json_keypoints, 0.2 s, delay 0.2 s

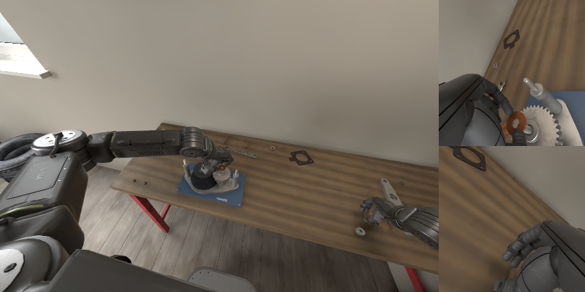R 441 -433 876, 0 0 -100, 98 -20 0, 22, tips 13 22 105, 20 56 106, 5 56 105, -8 34 56, -18 33 50. L 468 89 946, 0 1 -100, -70 72 0, 13, tips 15 -21 92, 15 -55 92, 5 -37 56, -8 -35 50, -18 -34 45. Base. Camera 131 18 1426, 67 16 -72, 23 -97 0
{"right": {"points": [441.8, -432.6, 996.2, 421.0, -428.6, 876.2, 461.7, -436.9, 876.1], "thumb": [12.7, 22.1, 104.7], "index": [19.6, 56.1, 105.6], "middle": [5.3, 56.5, 105.4], "ring": [-8.1, 34.1, 55.8], "little": [-18.1, 33.0, 50.5]}, "left": {"points": [468.2, 88.1, 1066.3, 456.6, 100.6, 946.4, 479.6, 76.9, 946.3], "thumb": [15.0, -20.6, 91.6], "index": [14.8, -55.3, 92.2], "middle": [5.3, -37.1, 55.7], "ring": [-8.1, -35.3, 49.5], "little": [-18.3, -34.4, 44.8]}, "base": [0.0, 0.0, 0.000]}

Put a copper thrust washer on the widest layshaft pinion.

{"right": {"points": [441.8, -432.5, 996.2, 420.9, -428.6, 876.2, 461.9, -436.9, 876.1], "thumb": [12.8, 21.8, 104.8], "index": [19.7, 56.0, 105.5], "middle": [5.2, 56.6, 104.9], "ring": [-8.1, 33.6, 55.6], "little": [-18.0, 32.6, 50.2]}, "left": {"points": [468.5, 89.5, 1061.3, 461.4, 97.1, 941.3, 475.4, 82.8, 941.3], "thumb": [14.3, -24.1, 89.4], "index": [15.3, -50.0, 89.9], "middle": [5.3, -37.2, 55.8], "ring": [-8.1, -35.4, 49.4], "little": [-17.8, -33.6, 45.1]}}
